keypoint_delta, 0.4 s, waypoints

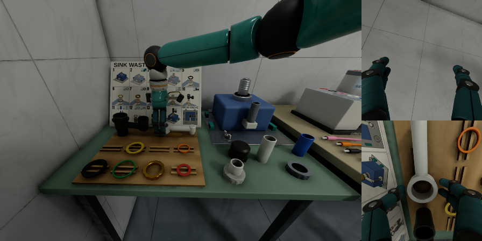R -71 246 403, 1 100 0, -2 0 -100, 69, tips 0 -44 146, 12 43 147, -12 42 147. L -145 -623 118, -77 10 63, 20 97 10, 126, tips 0 75 145, 12 -74 147, -12 -74 147. Base. Head -27 29. Camera 278, 0 48 88, 100 0 0

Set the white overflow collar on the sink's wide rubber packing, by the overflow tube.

R500500500500500489501500510t500505500i500495500m500495500 B500500500
